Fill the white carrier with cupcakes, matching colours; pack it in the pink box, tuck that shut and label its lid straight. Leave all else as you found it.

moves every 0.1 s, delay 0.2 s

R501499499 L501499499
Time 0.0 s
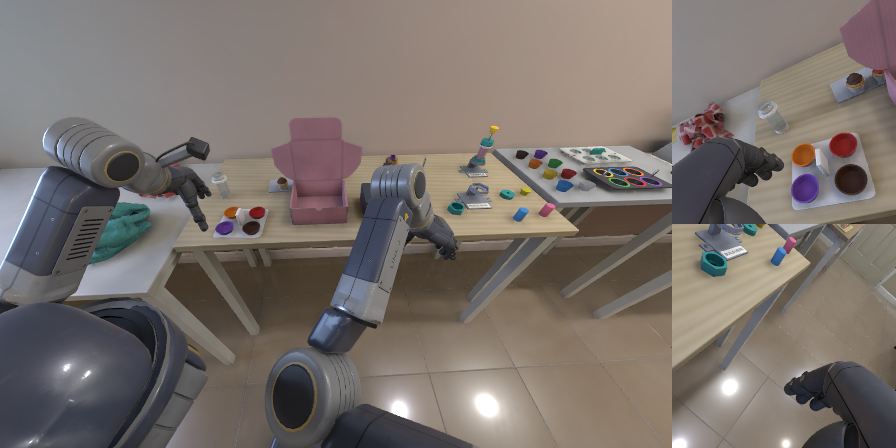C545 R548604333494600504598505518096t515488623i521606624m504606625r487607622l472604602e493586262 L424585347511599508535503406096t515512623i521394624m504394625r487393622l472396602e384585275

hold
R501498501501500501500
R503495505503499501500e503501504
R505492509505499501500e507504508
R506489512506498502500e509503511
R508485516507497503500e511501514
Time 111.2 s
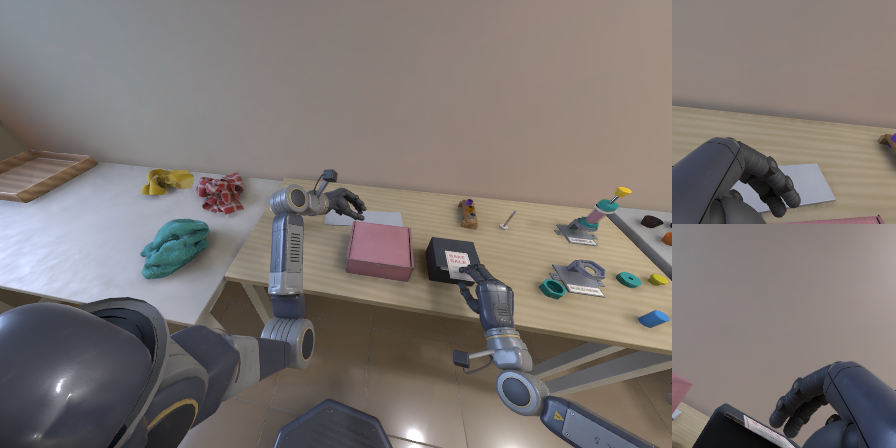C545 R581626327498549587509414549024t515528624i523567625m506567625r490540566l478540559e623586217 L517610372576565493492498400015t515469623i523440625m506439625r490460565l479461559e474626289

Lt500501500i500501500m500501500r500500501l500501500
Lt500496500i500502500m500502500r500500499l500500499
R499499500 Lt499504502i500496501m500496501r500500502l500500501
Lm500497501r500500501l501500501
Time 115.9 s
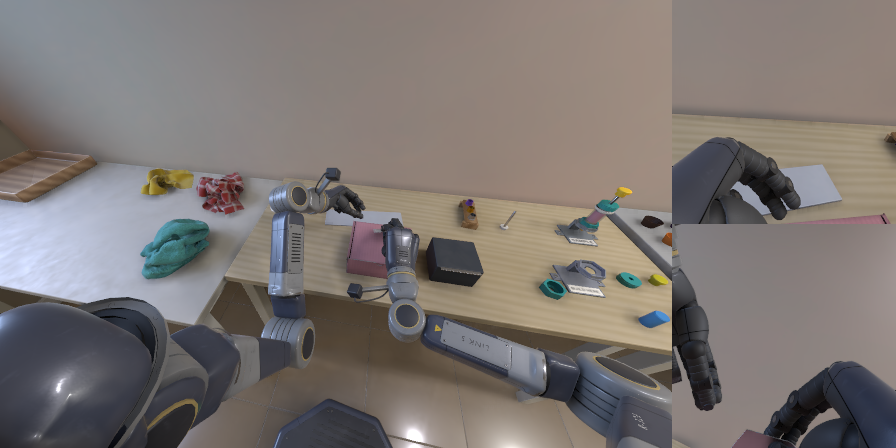C545 R532610352500549587514413548000t515542623i523551625m506555624r490543556l478542551e600605263 L516609372574567494493500400014t515468624i523439625m506439625r490460566l479461560e474626289

hold
hold
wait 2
R501499499
hold
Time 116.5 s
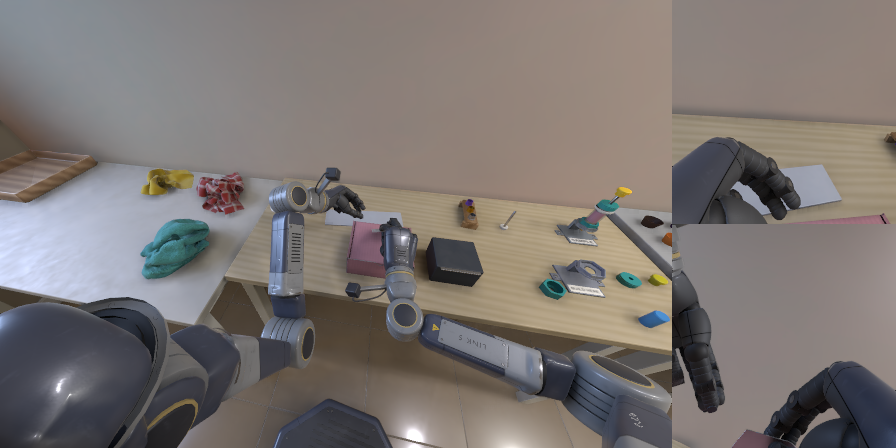C545 R532610352499549587514414548000t515542623i523551625m506555624r490543556l478542551e600605263 L516609372574567494493500400014t515468624i523439625m506439625r490460566l479461560e474626289

hold
R499500499 L500500499
R499502499501503503500 L503502497502500500500
R499504500501506506500 L506504495504499499500
R499505501502508508500 L508506494505499498500
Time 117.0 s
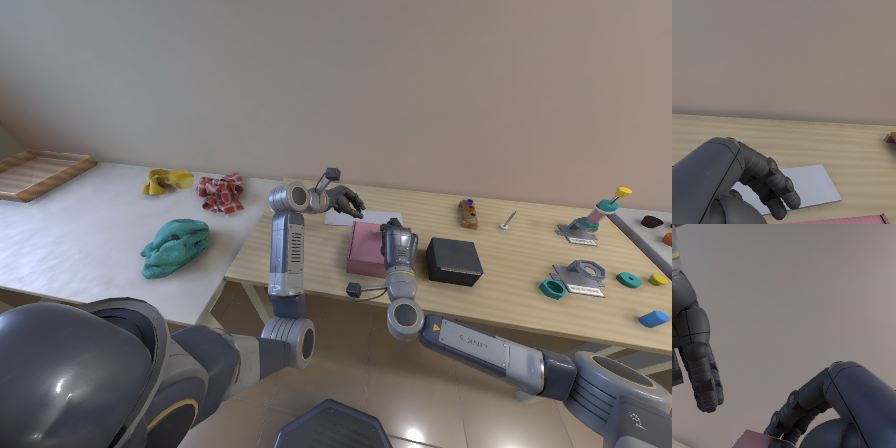C545 R532610353500548587515414548000t515542623i523551625m506555624r490543556l478542551e599606263 L517609372574567495493500400014t515468624i523439625m506439625r490460566l479461560e474627288

R499507500501508509500 L509507494506499498500
R499509497499505506500 L509508494506499498500
R499509495496502502500 L509507493506498498500
R499510494493501501500 L510507493506498498500
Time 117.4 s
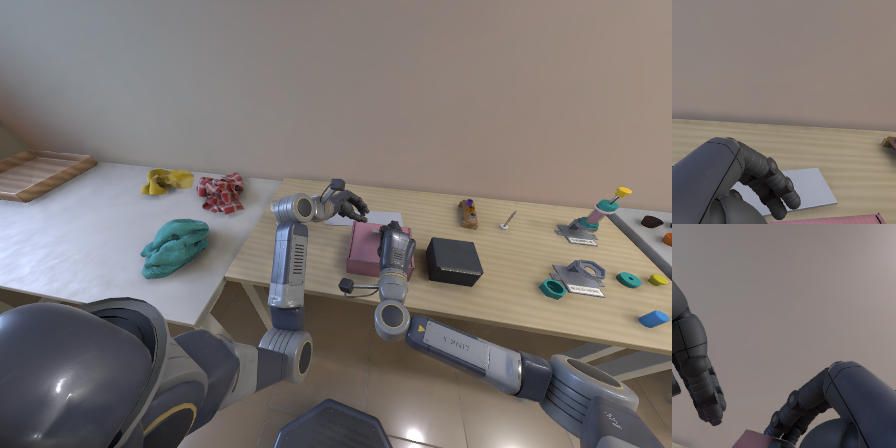C545 R532613353503548588530416544000t515542623i523551625m506555624r490543556l478542551e593612262 L520612370576565501494508401014t515468624i523439625m506439625r490460566l479461560e472630281

R499510494492500502500 L510507493505499498500
R500511495492500502500e501500499 L509507494505499498500
R499511496492500501500 L509507494506498498500
R499509498492500501500 L509508494506498498500
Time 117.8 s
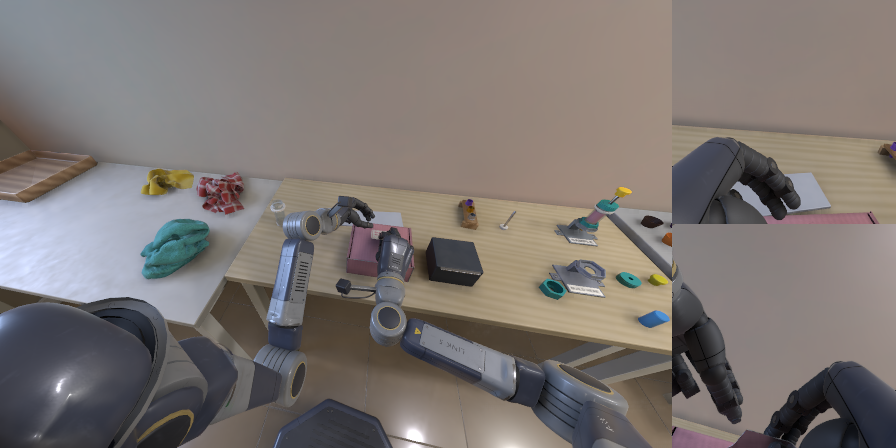C545 R532618351503556582533422552000t515542623i523551625m506555624r490543556l478542551e593613261 L525616368578562508497517401014t515468624i523439625m506439625r490460566l479461560e469633274

R499507498493500501500 L509509493505499498500
R499504499 L507511493
L505512494502500499500
L503511496
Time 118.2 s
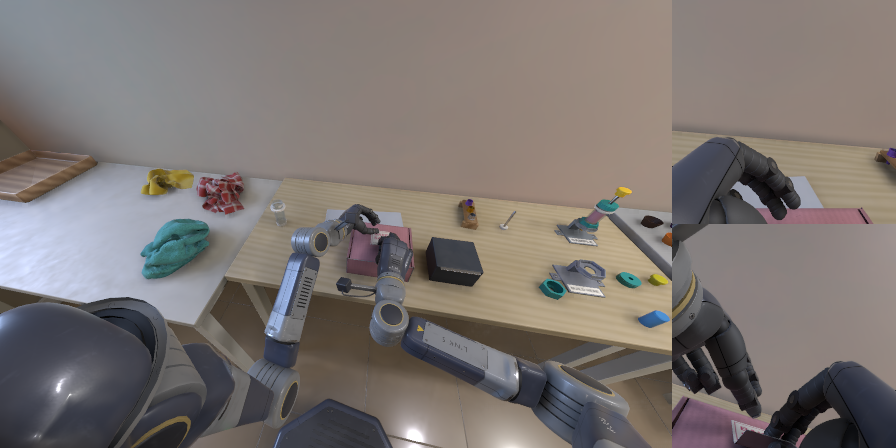C545 R531623350502565576534428560000t515542623i523552625m506555624r490543556l478542551e592613261 L529620366579559514499524403014t515468624i523439625m506439625r490460566l479461560e466635267

Rt502507498m500496498 L501511498
L500510499
L500511499
L500511499
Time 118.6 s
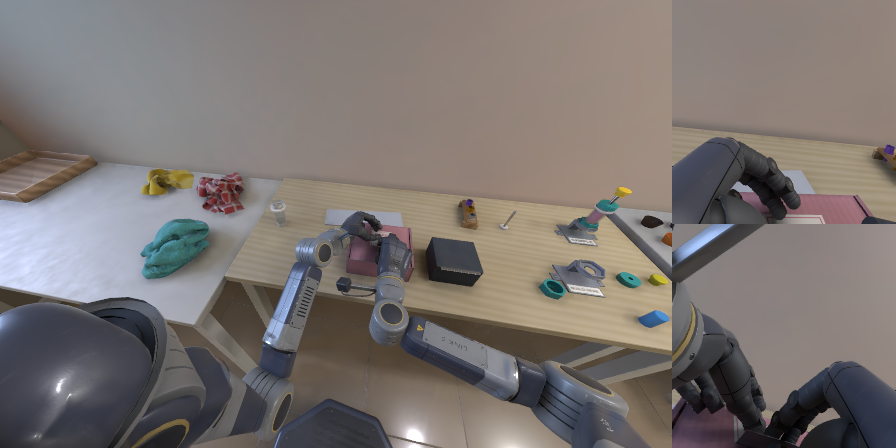C545 R531623350502565576534428561000t515542623i523551625m506555624r490543556l478542551e593613262 L530623365580558516500526404013t517466624i523439625m507439625r490460566l479461560e464636265

Rt502510497i499495498m499495498 Lt497503501
Rt502511496i499494498 L500510500498500502500t496503501
Rt502507497i499496498m499496498 Lt496504501m499501500
Lt495505501
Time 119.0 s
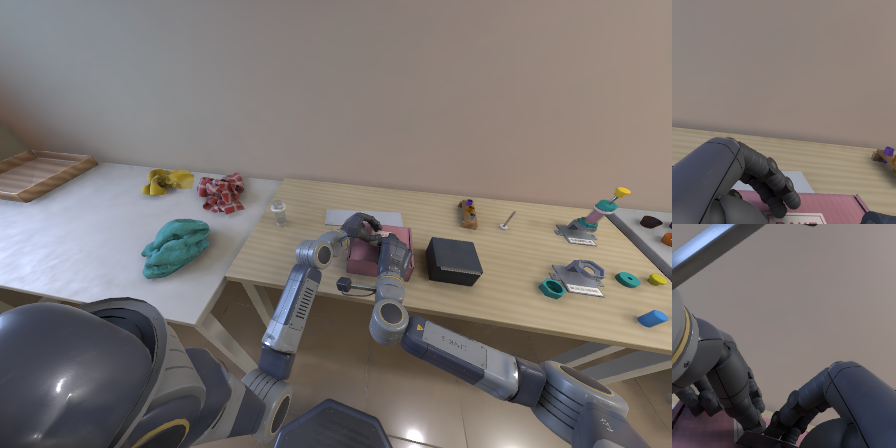C545 R532623350502565576534428561000t515542623i523551625m506555624r490543556l478542551e593613262 L530624365580557516500527404012t518465624i523439625m507438625r490460566l479461560e464636265

Rt501506499i499497499m500497499
R500499499t501502500i500499500m500499500 L500511500t494505501m498501500
R500498499t500499500i500501500m500501500 L500512500t494506501
R500498499t500498500i500502500m500502500 Lt493506501m498502500
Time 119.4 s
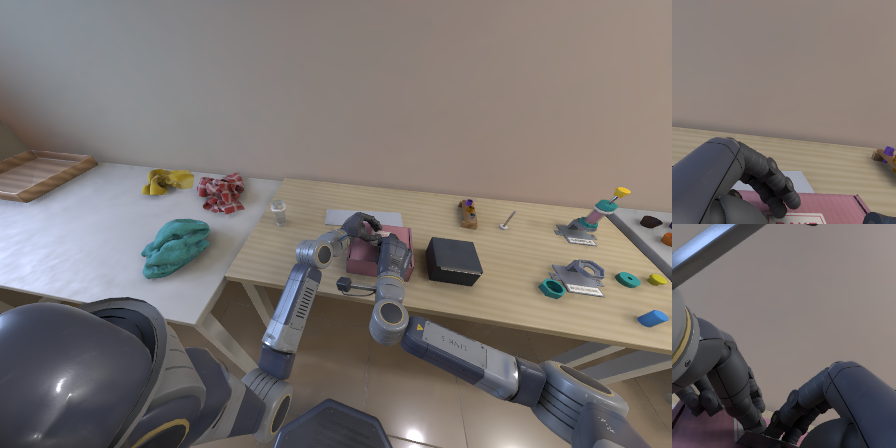C545 R532623350502565576534428561000t514542624i523552625m506555624r490543556l478542551e593613262 L530624365580557516500527404012t517465624i523439625m507438625r490460566l479461560e464636266

R500497499t500497500i500504500m500504500 Lt493507501
R500497499t500497499i500505500m500505500
R499497499t501495499i500507500r500499502l501498502 Lt493507501
R499496498t501495500m500502501r500498506l500499503 Lt492507501
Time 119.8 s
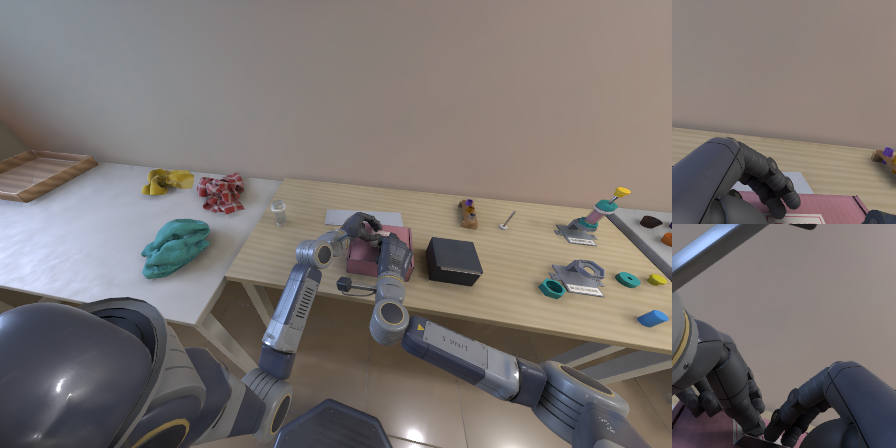C545 R532622350502565576534428561004t514537624i524554625m506558624r490543556l478542551e593613262 L530624365581557516500527404012t517466624i523439625m506438625r490460566l479461560e464636266

R499496497t502496500r500499504l501498506
R498496496i500502500m501500501r500499503l500499503 Lt492508501
R498496496r500500502
R498496494t502500500l500500502 Lt491508501
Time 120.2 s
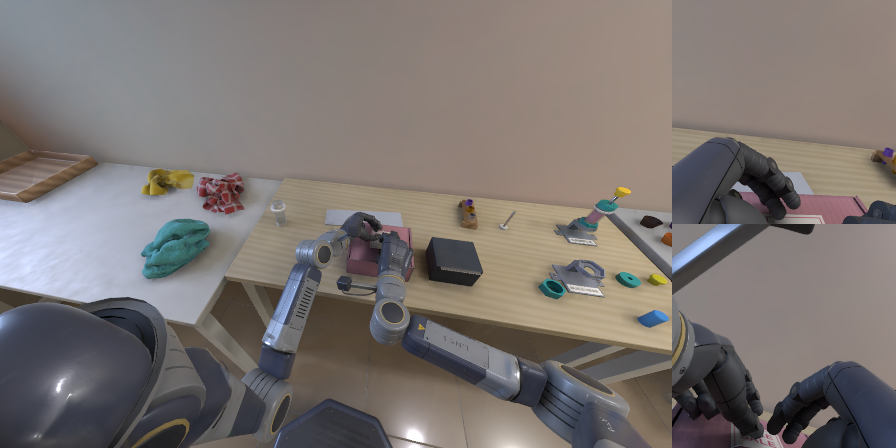C545 R532621350502565576534428560015t514531624i524560625m506561625r490541561l479540556e593613262 L530623365581557516500527404013t516466624i523439625m506439625r490460566l479461560e464636265

R498497491t503501500r500500502 Lm500501501
R497496489r500500502
R497495487t502502499r500500502l500500502 Lt490508501
R497495486t500502499r500500502 Lm499499500
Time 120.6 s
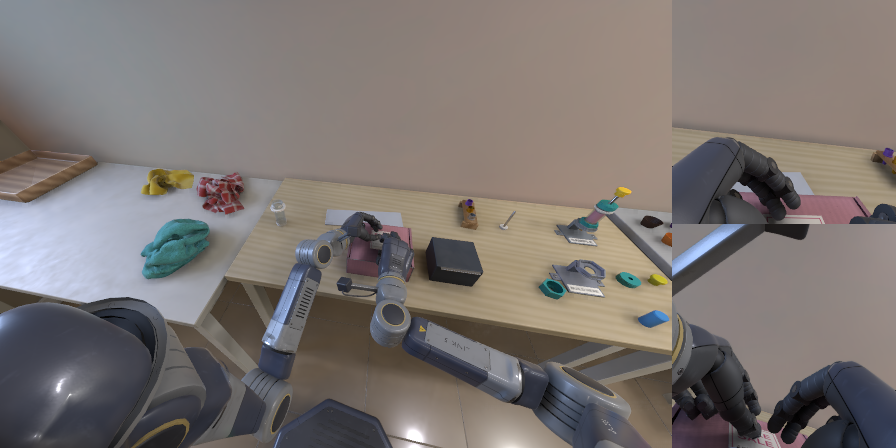C545 R532621348503565576534428560016t515530625i523561625m507561625r490541563l478540558e593614261 L530623365581557516500527404013t517467624i523439625m506440625r490460566l479461560e464636265

R500499492t499501500
Rr500499501e502498501 Lt489509500
Lt489510500
Rt499500500 Lt488510500
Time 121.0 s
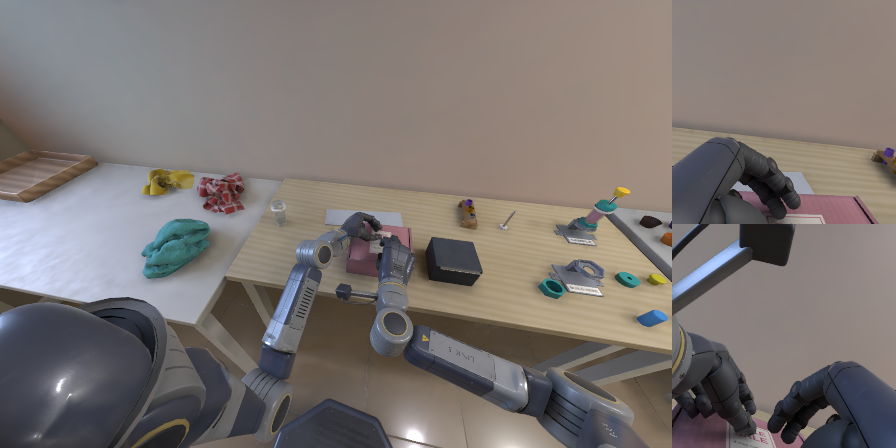C545 R531620344502565576534428560014t516532624i523561625m507561625r490541565l478540559e594614260 L530624365581557516501527404012t517466624i523439625m506438625r490460566l479461560e464636266

Lt488510501
R500500500 Lt492507501
Lt497499499i500502499m500502499r500500499l500500499
Lt499493498i500504499m500504499r500500497l500500497
R500501501 Lt499492498i500505499
Lt499491498i499504499m499506499r500500497l501500497
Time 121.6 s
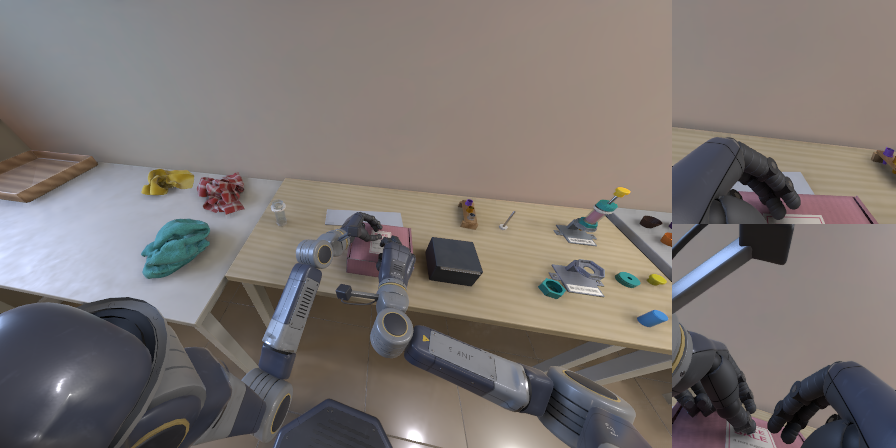C545 R531620344502565576534428560014t515532624i523561625m507561625r490540566l478540559e594614260 L530624365580557516500527404012t517466623i523440625m507438625r490460566l479461559e464636266

Lt500494498i499503499m499506498r500500497l501499498
Lt499509502i501495501m499500501r500500502l500500502
Lr500500502l500500503
R500500502 Lt499509503m499499502
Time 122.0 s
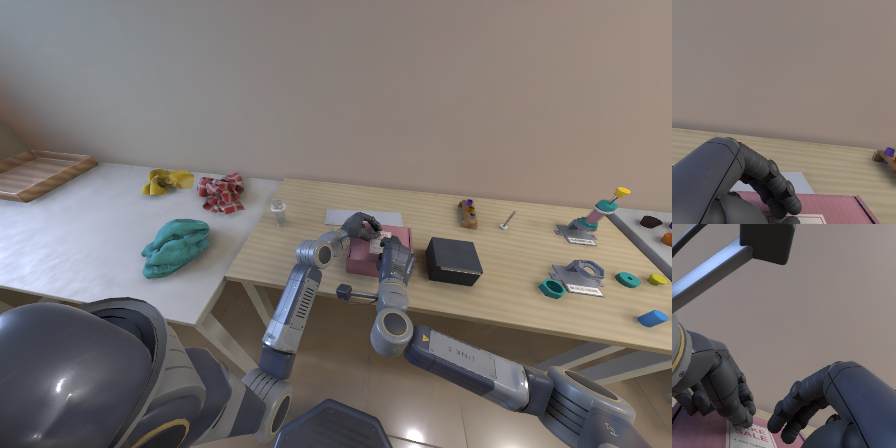C545 R531620345502565576534428561014t515532624i523561625m507561625r490540566l478540559e594614260 L530624365580557517500528404000t516457621i523444624m507439624r490460562l479460556e464636266

R501499508 L500511499t499507502r500500502l500500502
R502499513 Lt498507502m498500501
R502499515 Lt497507502m498500501
R502502513 Lt497508502
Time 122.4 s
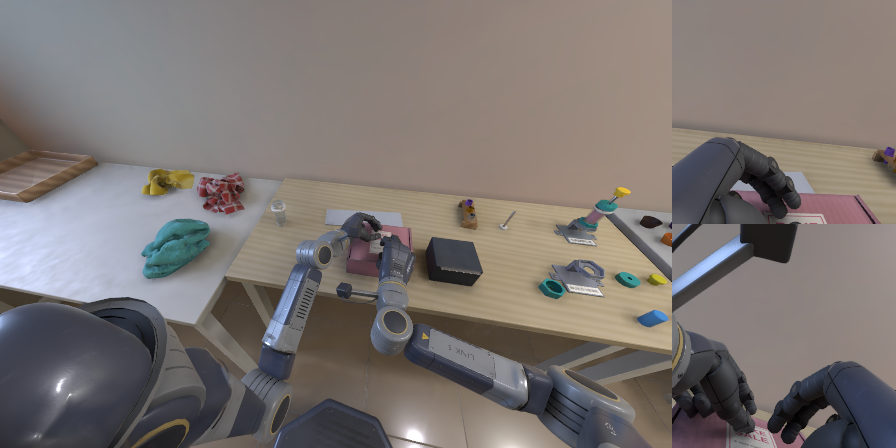C545 R532620347502565576534428560014t515532624i523561625m507561625r490540566l478540559e594613261 L530624365580557517501527404010t517464623i524439625m507438625r490460565l479461559e464636266

R501505507 L500510499
R500508502 L500509499t496508502
R500508500 L500507499t496508502m498500502
R500506500 L500505499t495509502
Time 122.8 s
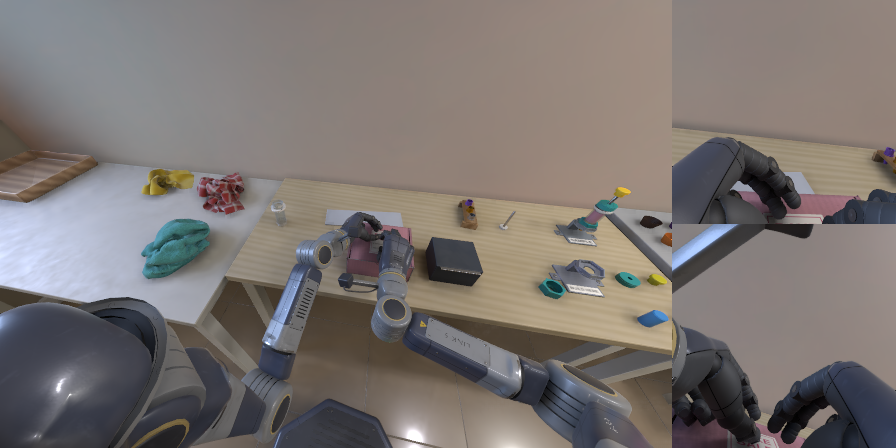C545 R532621351502565576534428561014t515532624i523561625m507561625r490540566l478540559e593613262 L530624365580557517500527404011t517465624i524439625m507439625r490460566l479461560e464636266

R500504500 L500504499
R500501500 L500501499
R500496500t499494502e502496503 L500497499m500499500
R501488500e503494505 L499490500t496506500
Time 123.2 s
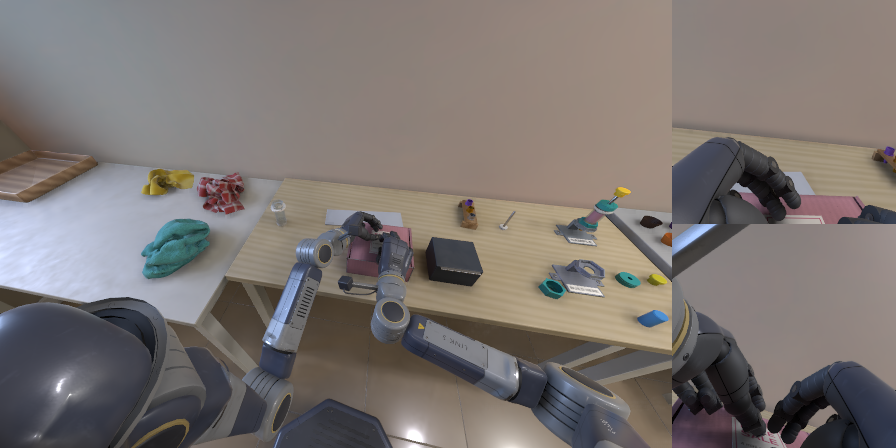C545 R532623351502565576534428560010t516536623i523561625m507561625r490540566l478540559e593614261 L530623365580558516500526404014t516468625i524439625m505439626r490460566l479461560e464636266

R502478499t499495502e504493505 L497479499t496504500m501500499
R509474497t500499500e509492500 L490474500t501497499m501500499
R520477495t500502500e517491491 L479477502t503494499
R524484495t500502499e519492487 L476483504
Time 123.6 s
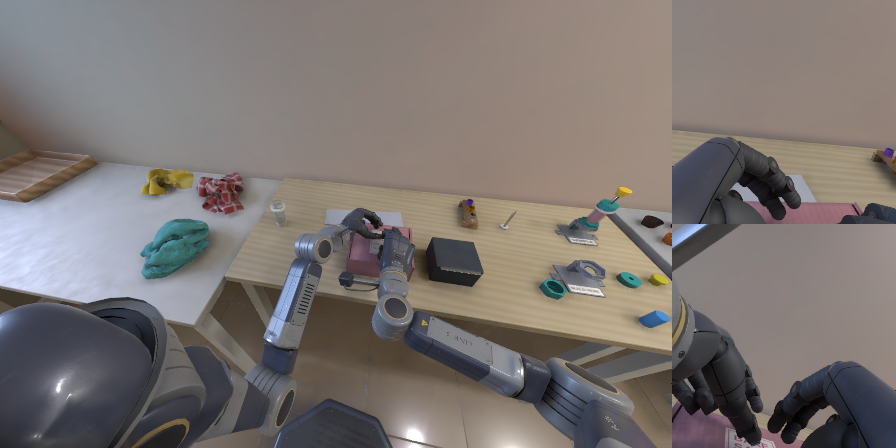C545 R533616351502565576534428561016t515530625i523561625m507561625r490540566l478540559e595610262 L529617364579559515500525403020t512474626i524439625m505439626r490460566l479461560e466635268

R518490496e514495490 L482490503
R509495497e507497495 L490495501
hold
R500499499 L499499499
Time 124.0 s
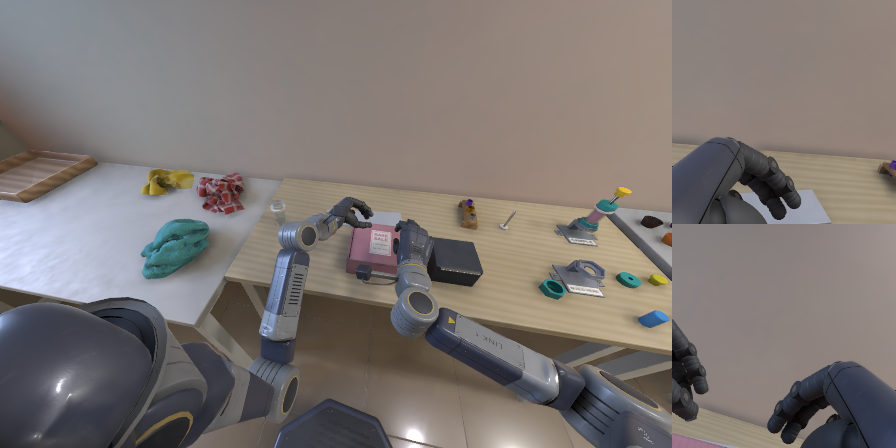C545 R542610349502565576534428561014t515532624i523561625m507561625r490540566l478540559e601608258 L521611366579559515500525403015t515468625i524439625m506438625r490460566l479461560e467634271

hold
hold
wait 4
R502497497t500492500i500509500m500509500 L496496498t500508500i500491501m500491500
R506493494t500483500i500517500m500517500 L492493497t500517500i500483501m500483500
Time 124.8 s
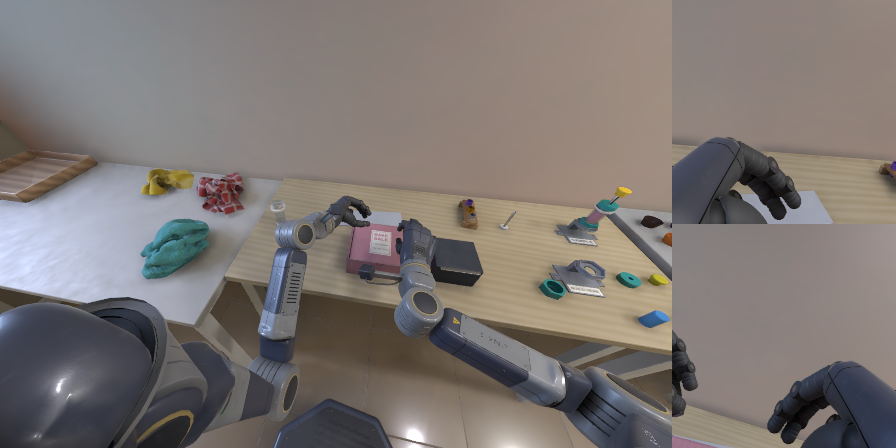C545 R542610349502565576534428561014t515532624i523561625m507561625r490540566l478540559e601608258 L520611366579559515500525403015t515468625i524439625m506438625r490460566l479461560e467634271

R511486490t500477500i500523500m500520500 L486486495t500523500i499480500m500481500
R516480486m500517500 L479481493i499484500m500484500
R521475482i500509500e519488483 L473475491
R524473480e521485481 L470472489i500496500m500495500
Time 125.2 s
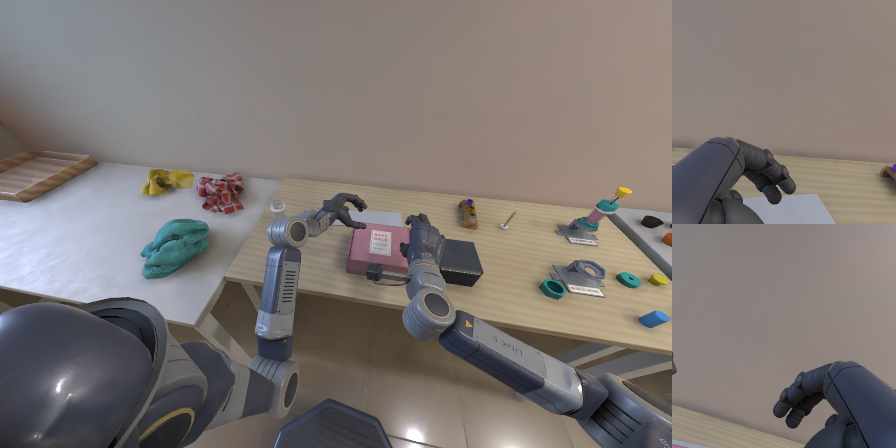C545 R547604345502565576534428561057t515511625i524584625m507582626r490540566l478540559e605606254 L514605364579559515500525403056t515489625i523418626m506418626r490460566l479461560e467634273

R522475481e519486481 L473474490
R519478484 L477479492
R513484489 L484485494
R507491494 L490491496
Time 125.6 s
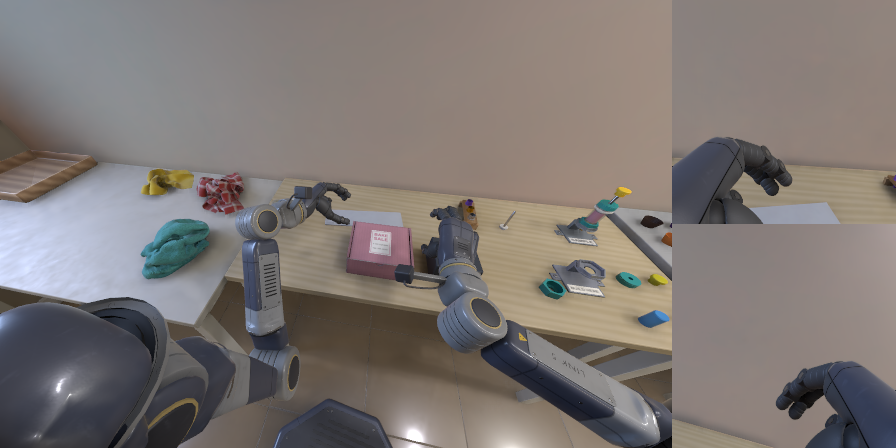C545 R557594338502565576534428561064t515507624i524586625m507586626r490540566l478540559e613600245 L503594361579559516500526403064t515493625i523414626m506414626r490460566l479461560e467632279

R502496497 L495496498
L498498499
R500499499
hold
